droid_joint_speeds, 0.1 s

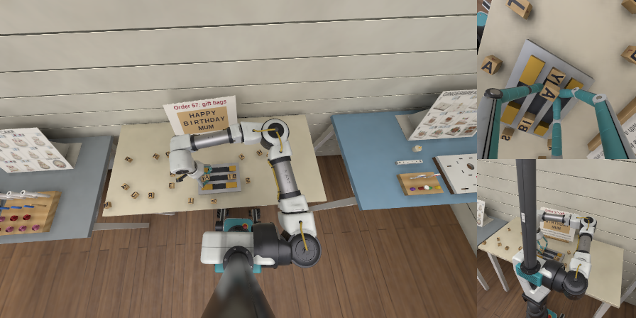R joints 106 -6 -92 96 -86 95 -84, 357 174 60, 13 -13 -98, 99 12 11, 22, tips 0 -34 200, 8 5 200, -7 5 200. Torso joints 279. Base. Camera 118 -1 918, 36 1 -93, 1 -100 0

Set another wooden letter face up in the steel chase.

[-0.04, 0.10, -0.01, 0.09, -0.05, -0.08, -0.01, 0.96, 0.000, 0.000, 0.000, 0.000, 0.000, 0.000, 0.000, 0.000, 0.000, 0.000, 0.000, 0.000, 0.00]
